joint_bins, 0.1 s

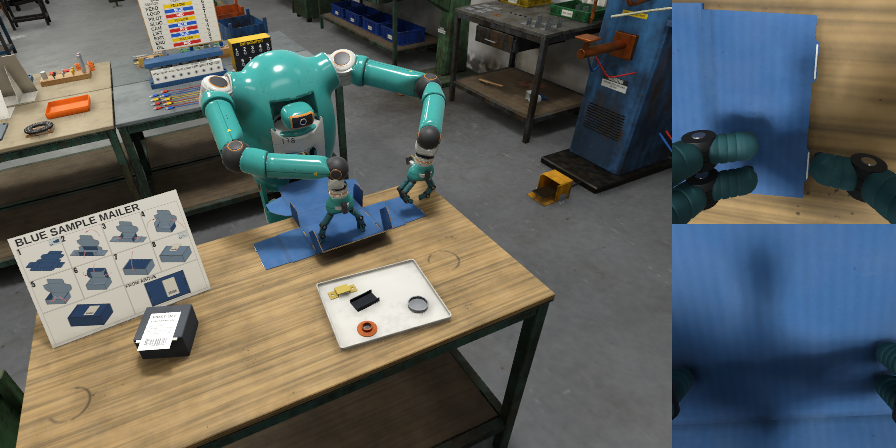R joints 79 24 -71 71 76 -84 -27, 500 -15 838, 1 0 -100, 2 100 0, 119, tips 0 -69 145, 12 67 147, -12 68 147. L joints 67 61 -65 86 91 -80 -54, 486 265 858, -7 -14 -99, 2 99 -14, 29, tips 0 24 129, 12 -22 130, -12 -23 131. Torso joints 485. Base. Camera 1584 -461 1739, -75 30 -59, 41 91 -7

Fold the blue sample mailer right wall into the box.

128 128 128 128 128 128 128 242 128 128 128 128 128 128 128 128 128 126 125 127 125 126 131 127 59 128 128 128 128 128 128 128 128 128 128 128 128 128
